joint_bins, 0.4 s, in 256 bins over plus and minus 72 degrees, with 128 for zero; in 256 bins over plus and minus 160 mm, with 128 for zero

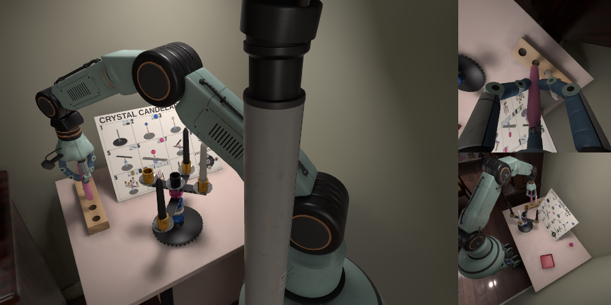R joints -21 45 67 -4 61 26, 573 222 170, 0 -1 -100, 100 -5 1, 11, tips 0 -14 144, 11 7 144, -11 7 144. Torso joints 273. Base. Camera -165 403 769, 54 -59 -59, -70 -71 7

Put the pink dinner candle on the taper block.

128 133 127 128 124 129 24 128 126 130 130 129 131 126 129 131 128 128 128 128
